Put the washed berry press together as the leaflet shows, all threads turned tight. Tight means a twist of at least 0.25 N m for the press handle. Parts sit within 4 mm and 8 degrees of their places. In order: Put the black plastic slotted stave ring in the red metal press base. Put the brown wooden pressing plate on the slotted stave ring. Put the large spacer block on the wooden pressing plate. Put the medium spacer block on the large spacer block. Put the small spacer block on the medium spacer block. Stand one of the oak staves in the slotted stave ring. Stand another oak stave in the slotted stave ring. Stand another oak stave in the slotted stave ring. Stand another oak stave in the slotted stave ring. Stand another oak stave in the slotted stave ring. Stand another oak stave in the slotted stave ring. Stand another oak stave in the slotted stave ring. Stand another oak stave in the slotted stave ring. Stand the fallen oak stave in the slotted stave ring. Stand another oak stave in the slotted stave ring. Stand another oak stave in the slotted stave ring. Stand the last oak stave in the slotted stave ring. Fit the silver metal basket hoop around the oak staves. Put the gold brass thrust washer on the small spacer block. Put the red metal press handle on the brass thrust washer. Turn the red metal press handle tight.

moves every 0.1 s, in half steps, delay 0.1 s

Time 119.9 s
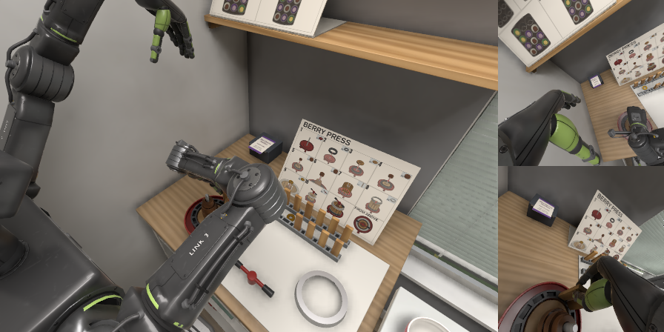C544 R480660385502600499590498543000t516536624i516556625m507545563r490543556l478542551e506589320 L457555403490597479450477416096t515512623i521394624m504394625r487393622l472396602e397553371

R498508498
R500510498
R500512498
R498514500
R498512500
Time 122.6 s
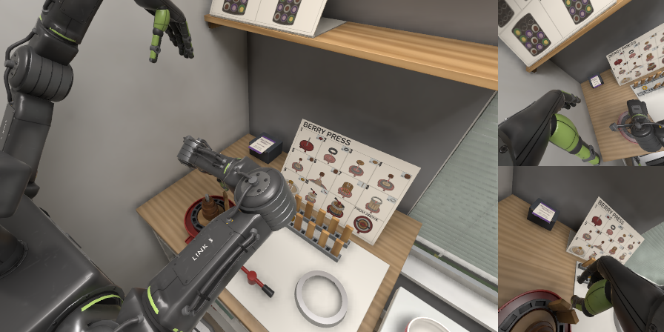C544 R490656387502600498586499552014t515527624i516567626m506543573r490540565l479540559e511588315 L456555402490597479450477416096t515512623i521394624m504394625r487393622l472396602e397553371

R610514524500480502500m500500501e537524461
R606514521500480500500e529528470
R598510520502482500500e524528476
R590508519504484501500e519528483
R580506517504486501500e514528486
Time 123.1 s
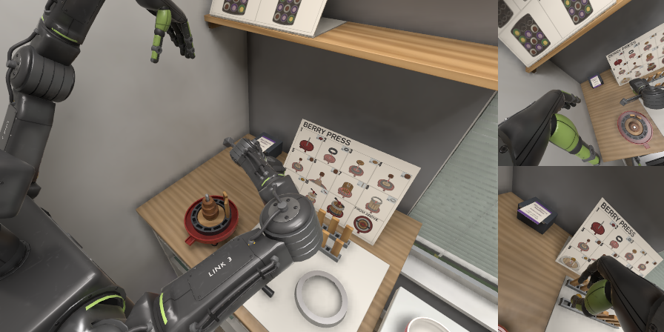C544 R517659393501600497575501566014t515526624i516567626m506543574r490540566l478539560e520593305 L457555403490597479450477416096t515512623i521394624m504394625r487393622l472396602e397553371

R568510515504486501500e509526493
R543520509504490501500e506526499
R520530503504494501500e504524501
R502522500
hold
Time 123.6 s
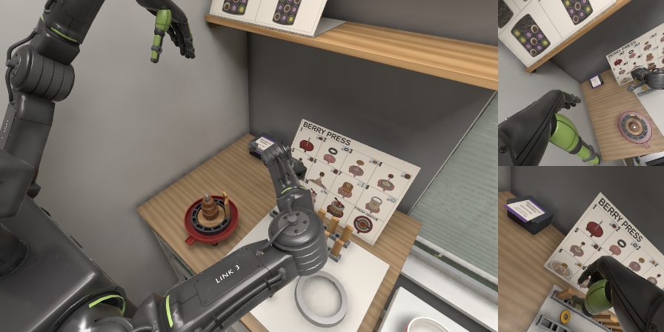C544 R535664397500600500567500575014t515526624i516567626m506543574r490540566l478539560e523600303 L457555402490597479450477416096t515512623i521394624m504394625r487393622l472396602e397553371

hold
hold
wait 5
R496496499
hold
hold
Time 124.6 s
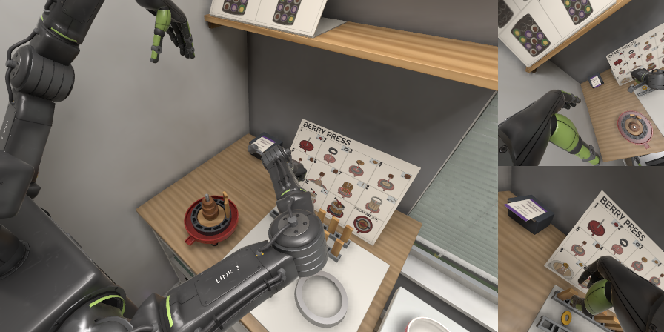C544 R535665397500600500567500575014t515526624i516567626m506543574r490540566l478539560e523600303 L457555402489597479450477416096t515512623i521394624m504394625r487393622l472396602e397553371

hold
R498514498
R500528498
R500534498
R500532500
R498528500
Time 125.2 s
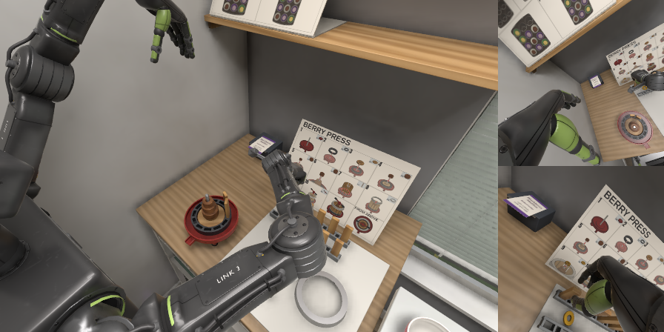C544 R536669397500600500567500575014t515526624i516567626m506543574r490540566l478539560e523603304 L457555402490597479450477416096t515512623i521394624m504394625r487393622l472396602e397553371

R496522497
R496510497
hold
hold
Rt500505500i500495500
hold
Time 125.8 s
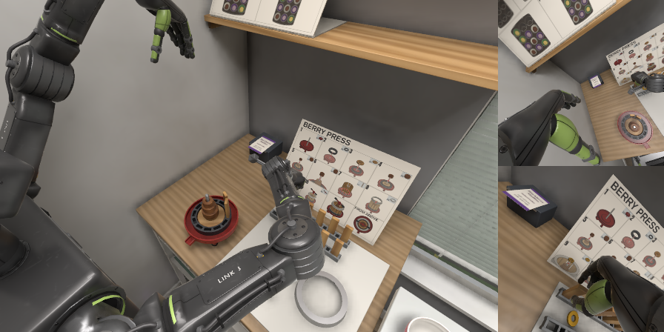C544 R536676397500600500567500575014t515526624i516567626m506543574r490540566l478539560e523606304 L457555402490597479450477416096t515512623i521394624m504394625r487393622l472396602e397553371

Ri500494500
Rt500504500i500494500
Rt500504500i500494500
Rt500504500i501494500
Rt500504500i501494500
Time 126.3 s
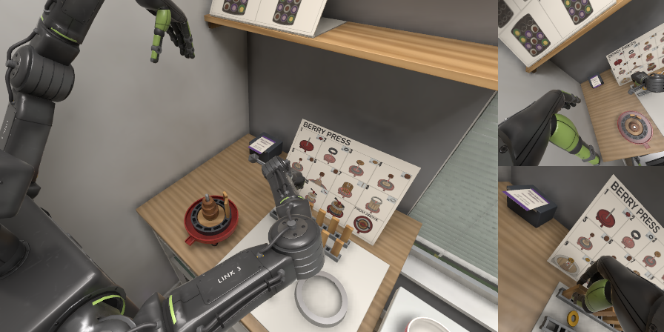C544 R536676397500600500567500575003t515533624i516559626m506543574r490540566l478539560e523606304 L457555402490597479450477416096t515512623i521394624m504394625r487393622l472396602e397553371

Rt500501500i501497499
Rt500505498i501494497m500500499r500500499l501500499
Rt501510497i502490496m500500497r500500497l501500497
Rt501512496i501489496
Rm500500497r500500497l501500497
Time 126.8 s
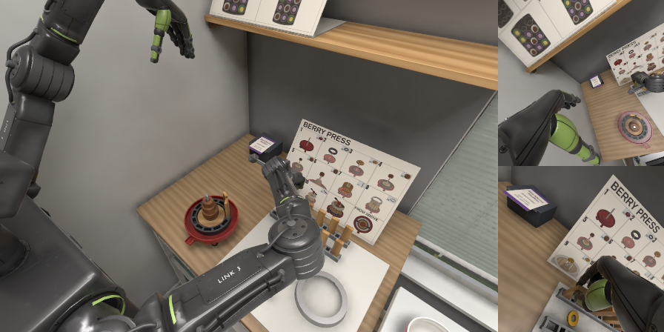C544 R536676397500600500567500575000t515535624i517555625m506543573r490540564l479539558e523606304 L457555402490597479450477416096t515512623i521394624m504394625r487393622l472396602e397553371

Rm500500497r500500497
Ri502489496m500500497l501501498
Rm500500497r500500497l500500498
R498492498
R498464498m500500497r500501497l500500498
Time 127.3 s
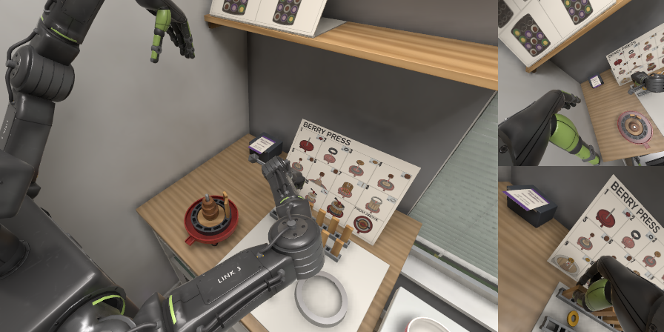C544 R536676397500600500567500575000t515535624i516555625m506544569r490540561l479540555e523606304 L457555402489597479450477416096t515512623i521394624m504394625r487393622l472396602e397553371

R492436499498498498500e496464497
R464424494498494498500m500500497r500501498l500501498e496456497
R435428491497492495500e492454499
R417434489497492495500
R411440490496492497500t502511497m500501498r500501499l500501499
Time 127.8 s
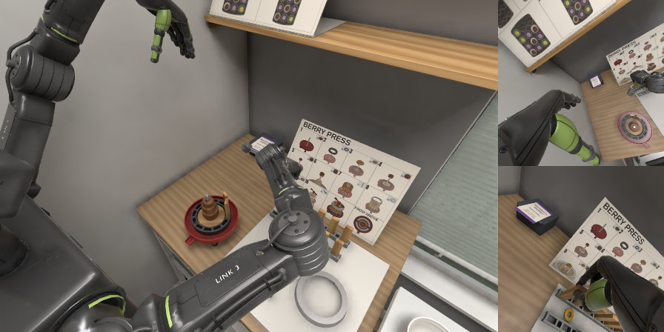C544 R529661396502600499564499577000t515535624i516555625m506544564r490541557l478540552e523597302 L457555402490597479450477416096t515512623i521394624m504394625r487393622l472396602e397553371

R411440490496492497500
R412438492498494498500
R414436492498494500500r499502499l500501500e475458514
R414436490e473456514
R414436492500496502500e471458516
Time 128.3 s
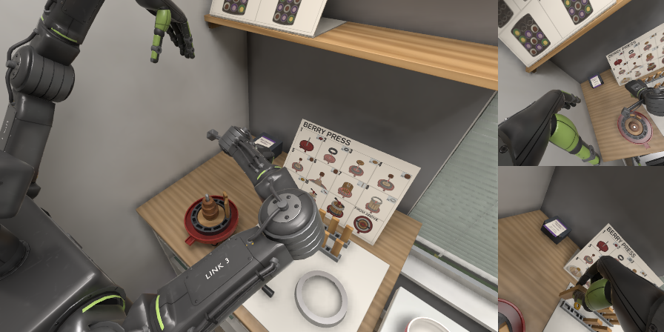C544 R506645394504600498559499581000t515535624i516555625m506545563r490542556l478541551e519586304 L457555402489597479450477417096t515512623i521394624m504394625r487393622l472396602e397553371

R414436492
R412440494500498502500
R412454494499498504500
R426500496501498504500
R444548497501500504500
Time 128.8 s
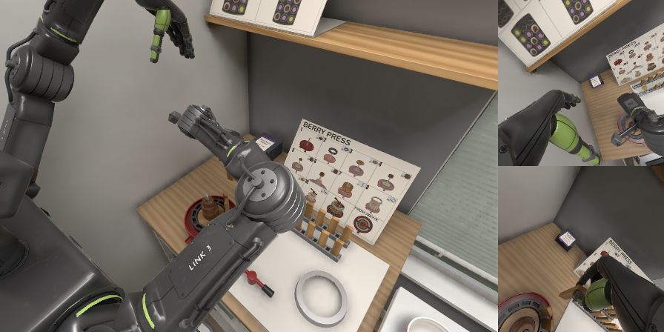C544 R485631393503600498557500582000t515535624i516555625m506545563r490543555l478542551e510576309 L457555402490597479450477416096t515512623i521394624m504394625r487393622l472396602e397553371

R470576497e496528524
R488580498500500502500e503532519
R498572498e506534515
R499564496e506534513
R499552496e504528511
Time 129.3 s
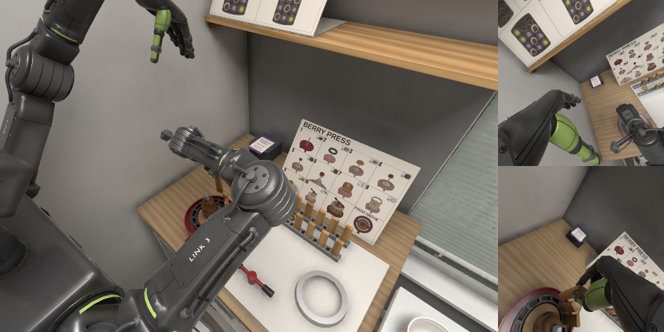C544 R475646392500600498557501582000t515535624i516555625m506545563r490543555l478542551e509582315 L457555403490597479450477416096t515512623i521394624m504394625r487393622l472396602e397553371

R498540498e503522509
R498524498e501512504
hold
hold
hold
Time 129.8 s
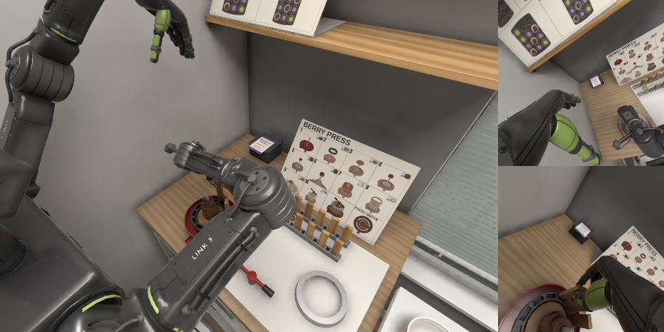C544 R475657392500600498557501582000t515535624i516555625m506545563r490543555l478542551e509586316 L457555403490597479450477416096t515512623i521394624m504394625r487393622l472396602e397553371

hold
hold
R500498498
hold
R500498498
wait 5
R499506492502504500500
R500512488504508501500
R499512492t503511496
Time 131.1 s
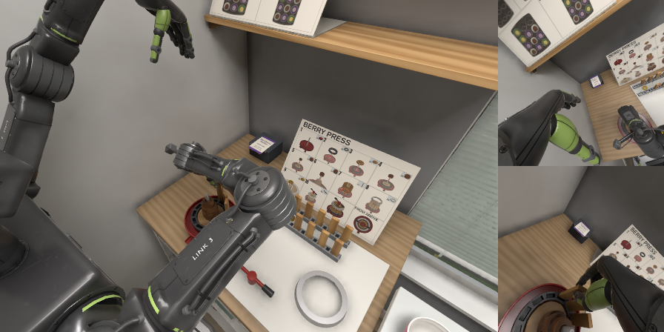C544 R475658391500600499558501581000t515535624i516555625m506545563r490543555l478542551e509587316 L457555403490597479450477416096t515512623i521394624m504394625r487393622l472396602e397553371

R499506496
R498504498500502500500
R498506498
R498506498500500500500
R500506498
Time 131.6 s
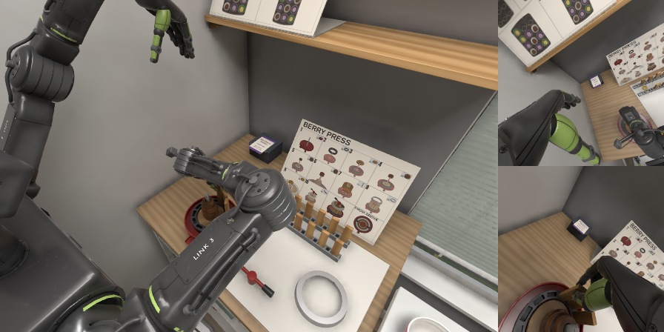C544 R475661391500600500560500580000t517536624i516556625m506545563r490543555l478542551e510588317 L457555403490597479450477416096t515512623i521394624m504394625r487393622l472396602e397553371

R500512498
R500518498
R499522496
R498518498t500511497
R498514498
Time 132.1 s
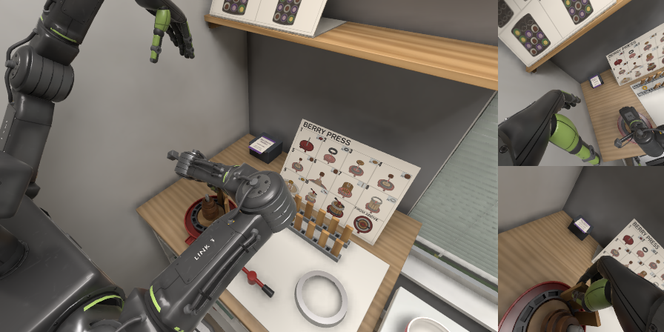C544 R475664391500600500560500580000t518536624i516556625m506545563r490543555l478542551e510590317 L457555403490597479450477416096t515512623i521394624m504394625r487393622l472396602e397553371

R498510498
hold
hold
hold
hold
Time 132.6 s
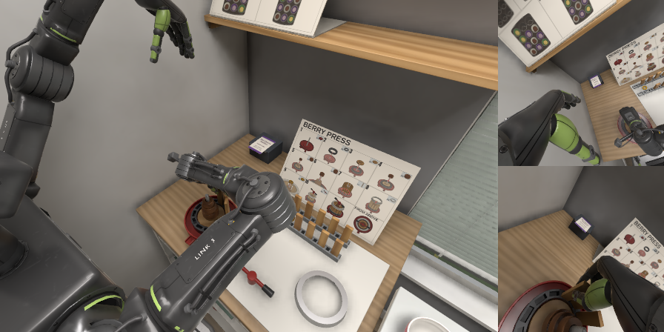C544 R475665391500600500560500580000t517536624i516555625m506545562r490543555l478542551e510591318 L457555402490597479450477416096t515512623i521394624m504394625r487393622l472396602e397553371

R498496498
R498490498
R498484498t500510497
R500482498
hold
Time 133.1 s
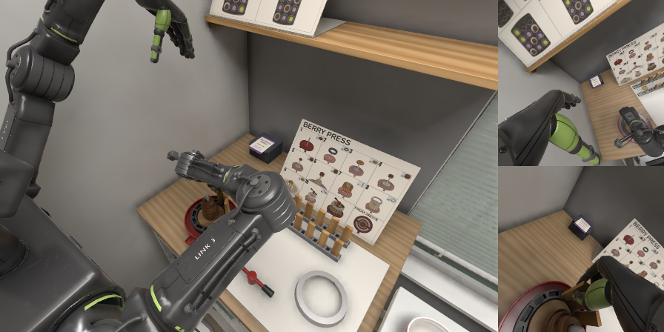C544 R475663391500600500560500580000t517536624i516555625m506545562r490543555l478542551e510591317 L457556403490597479450477416096t515512623i521394624m504394625r487393622l472396602e397553371

R498494498
hold
hold
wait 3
R501500496506494499500
R501504496511488496500
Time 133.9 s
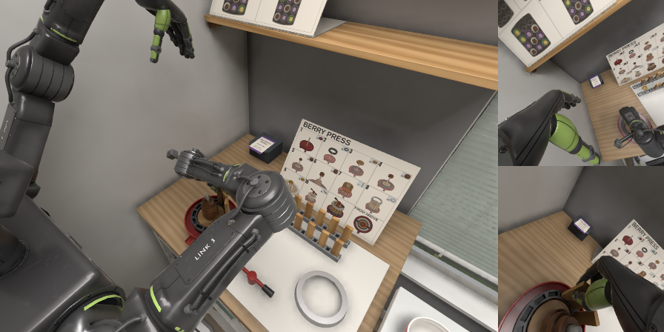C544 R475662391500600500560500580000t517536624i516555625m506545562r490543555l478542551e510590317 L457555403490597479450477416096t515512623i521394624m504394625r487393622l472396602e397553371

R499506496509490497500
R499506496t499511496e500500500
R500506498
R498504500
R498506498
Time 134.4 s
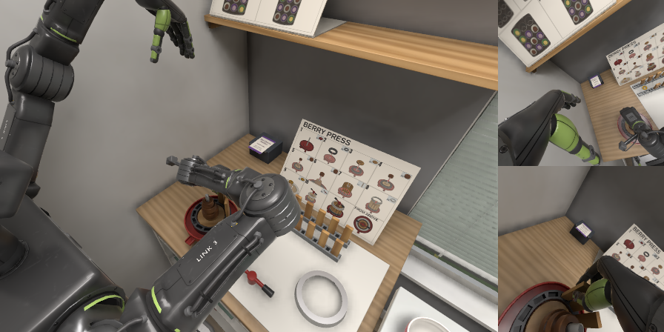C544 R476664391501600505555495583000t515536624i516555625m506545562r490543555l478542551e512590316 L457555402490597479450477416096t515512623i521394624m504394625r487393622l472396602e397553371

R498506498
R500510498
R500512498
R498514498
R498512498
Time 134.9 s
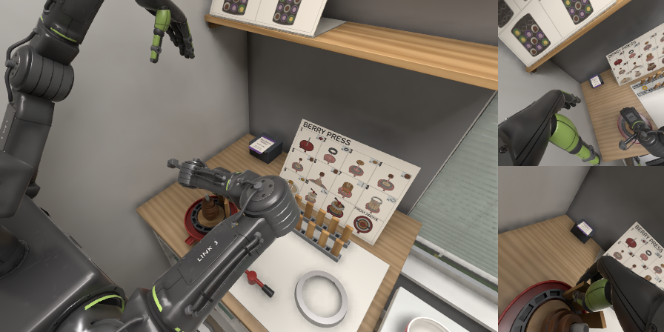C544 R476667391501600505555495583000t515536624i516555625m506545562r490543555l478542551e512592316 L457555402490597479450477416096t515512623i521394624m504394625r487393622l472396602e397553371

R498510498
R498506498
hold
R500500498
hold
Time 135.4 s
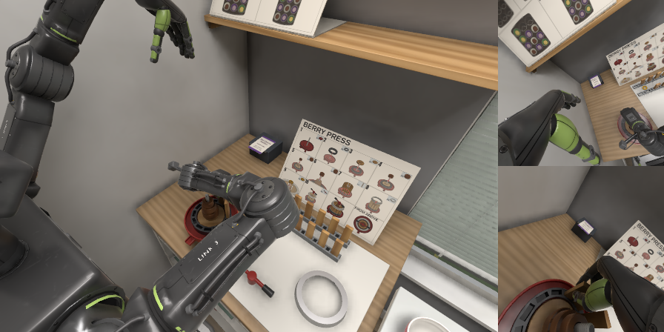C544 R476670391501600505555495583000t515536624i516555625m506545562r490543555l478542551e512594317 L457555403490597479450477416096t515512623i521394624m504394625r487393622l472396602e397553371

hold
R498496500
R498494500t500509497i501492497
Rt500503499i500497499
Rt500499500i500501500
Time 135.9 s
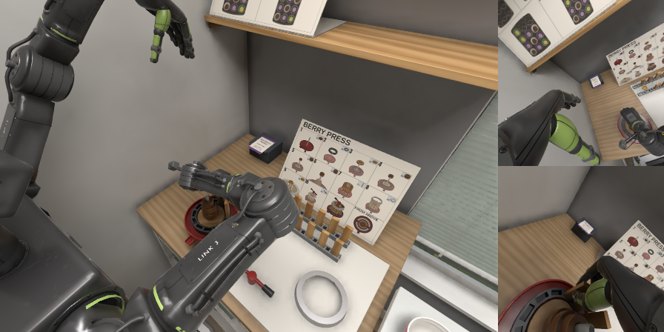C544 R476669391501600505555495583000t515535624i516556625m506545563r490543555l478542551e512594317 L457555403490597479450477416096t515512623i521394624m504394625r487393622l472396602e397553371

Rt500497500i500503500
Rt500495500i500505500
Rt500493500i499508500m500499505r500498504l501498503
Rt500496500i499506500m500499504l500499503
Rt500499500m500499507r500498507l500499504
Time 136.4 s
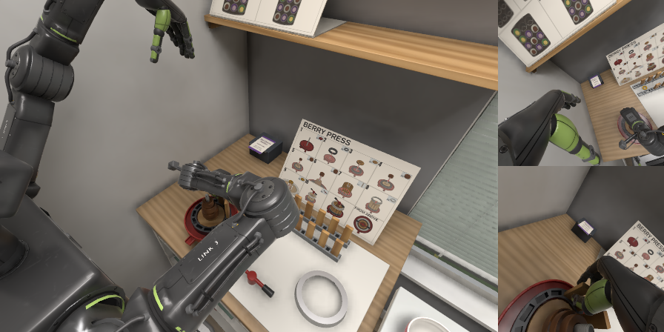C544 R476669391501600505555495583010t515529624i516563626m507544565r490542558l478541552e512594317 L457555403490597479450477416096t515512623i521394624m504394625r487393622l472396602e397553371

R498492498r500500504
R498464498m500501504r500500502l501498504
R503434496t500498500i500502500m500501503r500500502e501460484
R524422490500502500500l501499503
R548432481498504500500m500500502r500500502
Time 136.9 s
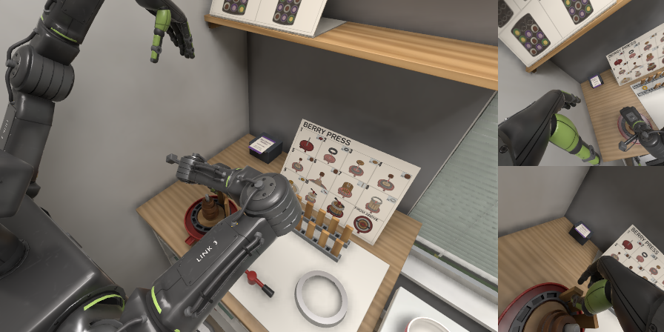C544 R476662391501600505555495583012t515528624i515566626m507544571r490541563l478539557e512589315 L457555403490597479450477416096t515512623i521394624m504394625r487393622l472396602e397553371

R575464474498504502500r500500502
R594494469498504502500m500500501l500500501e545504436
R603514466498506502500r500499501e545516434
R601518466500506502500e541518434
R599520465500506500500e534518439
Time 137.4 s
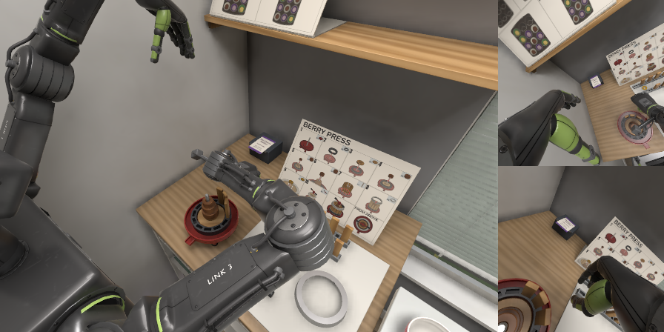C544 R499656383500600503559497581014t515527624i515567626m507544574r490540566l478539560e522587299 L457556402490597479450477416096t515512623i521394624m504394625r487393622l472396602e397553371

R599516465498504500500
R599516467498504500500
R597514467498506500500
R592510468498506500500e515516456
R583506473498506500500e510508465
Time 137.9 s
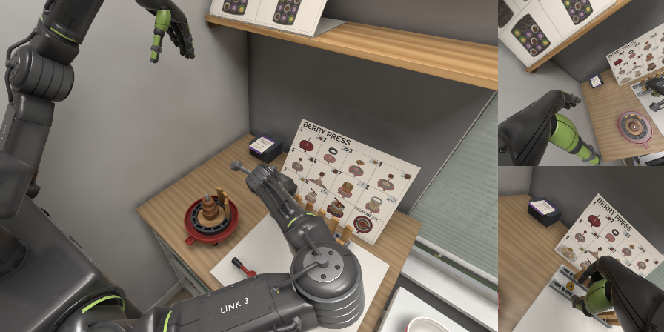C544 R526661374499600502563499578014t515527624i515567626m507544574r490540566l478539560e530592283 L457555402490597479450477416096t515512623i521394624m504394625r487393622l472396602e397553371

R573502477498506500500e506506475
R560502479
R537512486498504498500
R515524492
R502518498500502500500
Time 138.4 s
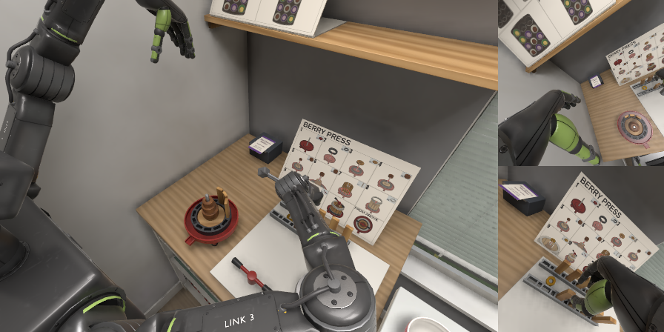C544 R543664369500600500566500575014t515527624i515567626m507544574r490540566l478539560e532595276 L457555402489597479450477416096t515512623i521394624m504394625r487393622l472396602e397553371

hold
hold
R496498499
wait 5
R494496499
hold
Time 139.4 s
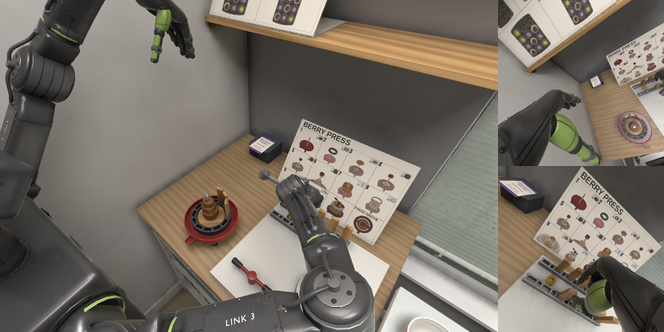C544 R543666369499600500566500575014t515527624i515567626m507544574r490540566l478539560e532596276 L457555402489597479450477416096t515512623i521394624m504394625r487393622l472396602e397553371

hold
hold
R498512502
R498528502498500498500
R496534499
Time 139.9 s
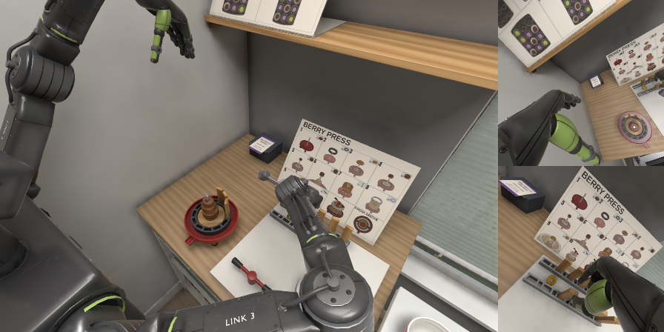C544 R543668369500600500566500575014t515527624i515567626m507544574r490540566l478539560e532596276 L457555402490597479450477416096t515512623i521394624m504394625r487393622l472396602e397553371

R496530499
R496526499
R496520499e499504508
R496510499
hold
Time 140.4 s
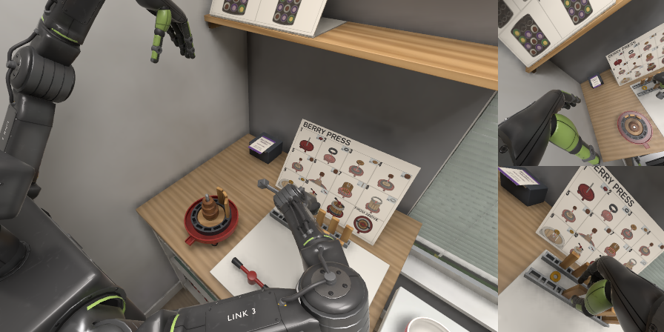C544 R542675369500600500566500575014t515527624i515567626m507544574r490540566l478539560e532600279 L457555402489597479450477417096t515512623i521394624m504394625r487393622l472396602e398553371

hold
R498498498t500504500i500494500
hold
Rt499504500i500494500
Rt500504500i501494500
Ri501494500
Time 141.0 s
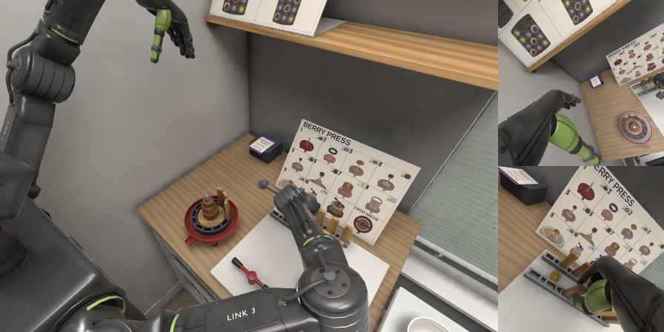C544 R543675369500600500567500575007t515530624i515561626m507544574r490540566l478539560e532600279 L457555402489597479450477416096t515512623i521394624m504394625r487393622l472396602e398553370

Rt500504500i501494500
Rt500504500i501494499
Rt500501500i500497499
Rt501505498i501493497m500499499r500500499l501500499
Rt501510496i501490496m500500497r500500497l501500497
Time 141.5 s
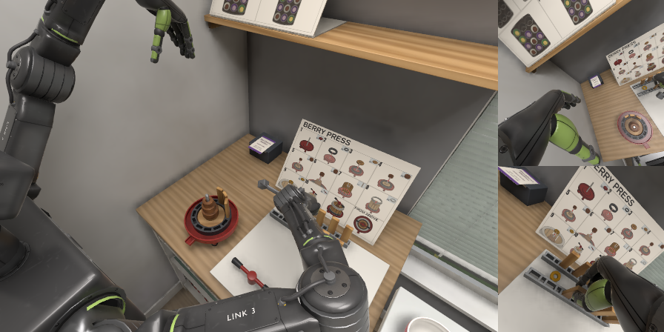C544 R543675369500600500567500575002t515533625i516555626m507544574r490540566l478539560e532600279 L457555402489597479450477416096t515512623i521394624m504394625r487393622l472396602e398553370

Rt501512496i502489496
Rm500500497r500500497l501500497
Rm500500497r500500497l501501497
Rm500500497
Rm500500497r500500497l500500498
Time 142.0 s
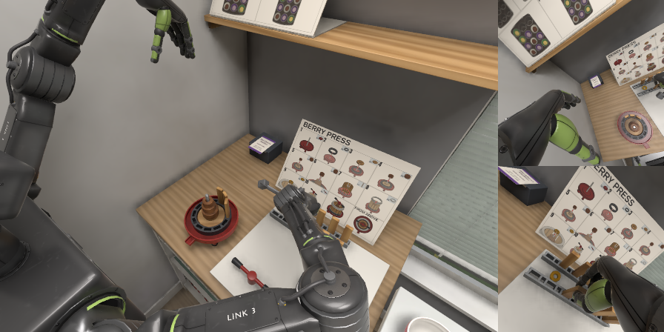C544 R543676369500600500567500575000t515534624i517554625m507544570r490540562l479539556e532600279 L457555402489597479450477416096t515512623i521394624m504394625r487393622l472396602e398553370

R496478499500498500500m500500497l500500498
R496446501m500500497r500501497l500500498
R476428508500490498500
R443432517501478496500m500501497r500501498l500501499
R419440527501472496500e489466518
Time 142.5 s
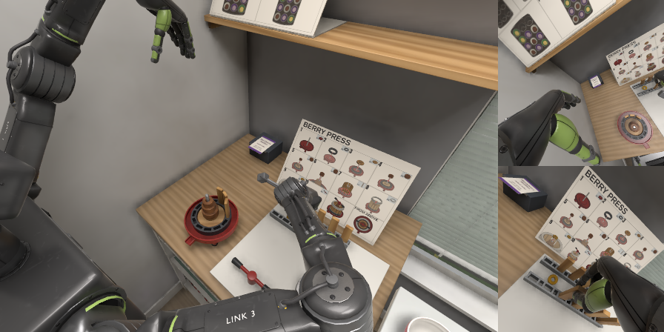C544 R541667370501600500564500577000t515534624i517554625m507544565r490540558l479540552e532596277 L457555402489597479450477416096t515512623i521394624m504394625r487393622l472396602e398553370

R410446532498474498500
R405450533498476498500t502511497r500501499l500501499
R406450531498478500500
R408446530500480500500e479468539
R408444528500480500500r499502499l500501500e475464541
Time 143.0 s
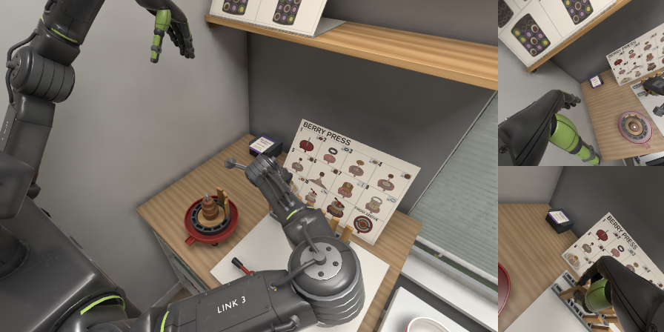C544 R518652378503600500544499590000t515534624i517554625m507545563r490542556l478541551e528588284 L457555403490597479450477416096t515512623i521394624m504394625r487393622l472396602e398553371

R408444528498482500500
R410444530498482500500
R410444530500482500500
R408446528498484502500e462468545
R406450527498484502500
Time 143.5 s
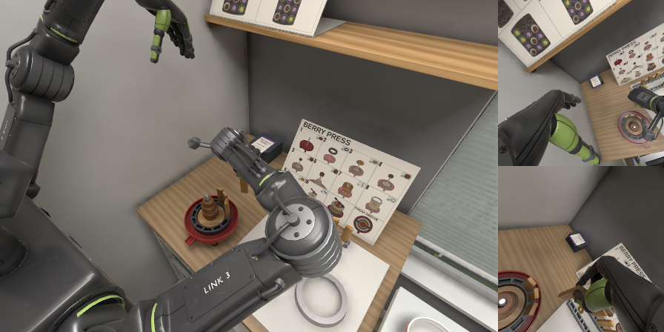C544 R494638386504600500528499596000t515534624i517554625m507545563r489543556l478542551e521579295 L457555402490597479450477416096t515512623i521394624m504394625r487393622l472396602e397553371

R404456529498482502500
R411484526498482502500
R421524524498482502500e468506549
R443558517498486502500
R472576508500492500500
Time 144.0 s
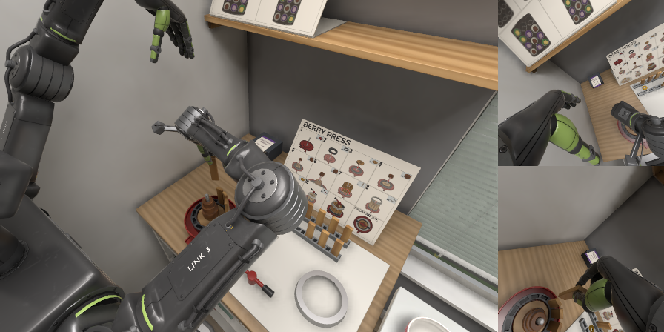C544 R470633394503600497512502599000t515534624i517554625m507545563r489543556l478542551e510575308 L457555402490597479450477416096t515512623i521394624m504394625r487393622l472396602e397553371

R492578499500496500500
R499572496
R499560496
R499550496e502524511
R498534498e499514508
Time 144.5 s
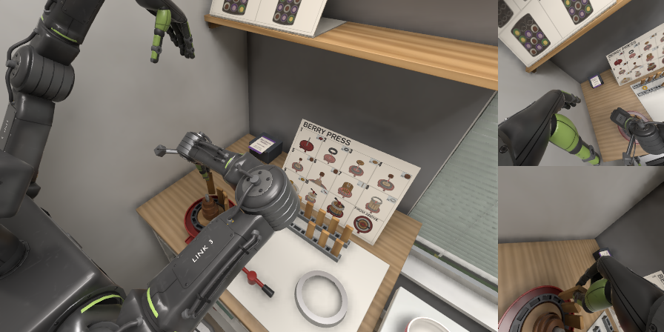C544 R467652395503600496508503600000t515534624i517554625m507545563r489543556l478542551e510584314 L457555403490597479450477416096t515512623i521394624m504394625r487393622l472396602e397553371

R498514498
hold
hold
hold
hold
hold
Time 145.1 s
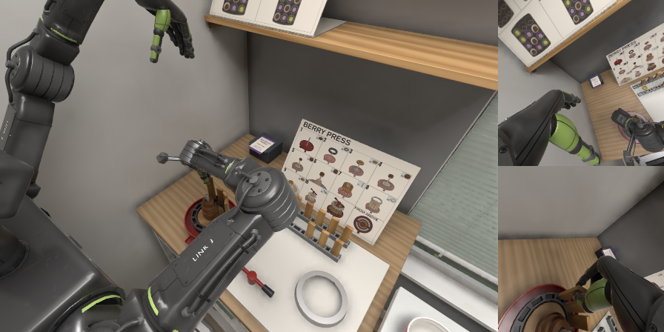C544 R467657395503600497508503600000t515534624i517554625m507545563r489543556l478542551e510586315 L457555403490597479450477416096t515512623i521394624m504394625r487393622l472396602e397553371

R500498498
hold
hold
R500498498
hold
hold
Rt503511497
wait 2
R502506490506506503500
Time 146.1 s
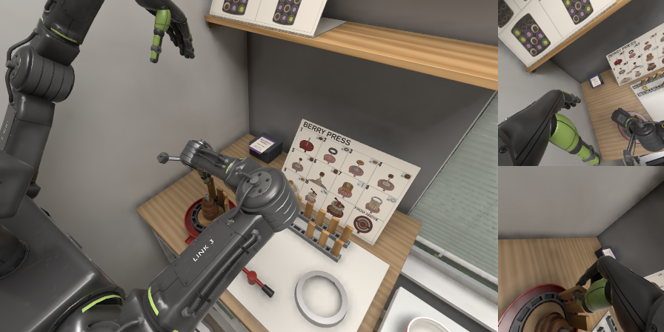C544 R467657395503600497508503600000t516534624i517555625m507545563r489543556l478542551e510586315 L457555403490597479450477416096t515512623i521394624m504394625r487393622l472396602e397553371

R505514485510512504500
R506512487506510503500
R501508494
R498506498
R498506500
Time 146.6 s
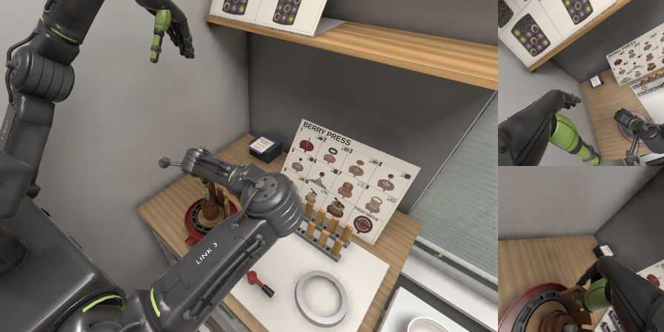C544 R468659393501600501514499599000t516535624i517555626m507545563r489543556l478542551e512587313 L457555402490597479450477416096t515512623i521394624m504394625r487393622l472396602e397553371

R498504500
R498506498
R498510498
R498514498
R498514498
